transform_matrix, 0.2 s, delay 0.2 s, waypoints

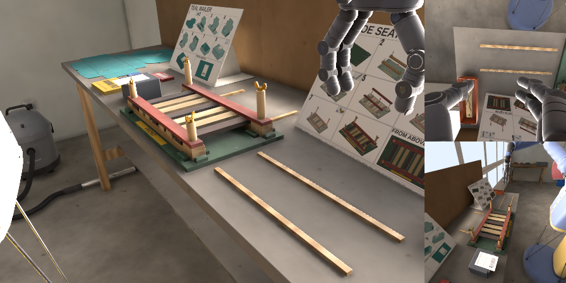R 720 -286 1061, 0 0 -100, -16 99 0, 89, tips 0 -56 177, 15 55 178, -15 55 178. Base. Camera 336 -698 1244, 28 86 -43, 93 -35 -8
matrix: -0.987 -0.162 -0.001 0.720 -0.162 0.987 0.000 -0.286 0.001 0.000 -1.000 1.061; gripper: 0.089; thumb: 0.000 -0.056 0.177; index: 0.015 0.055 0.178; middle: -0.015 0.055 0.178
base: 0.000 0.000 0.000

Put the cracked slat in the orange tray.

matrix: -0.987 -0.162 -0.003 0.721 -0.162 0.987 0.002 -0.286 0.003 0.002 -1.000 1.061; thumb: 0.000 -0.057 0.177
base: 0.000 -0.001 0.000
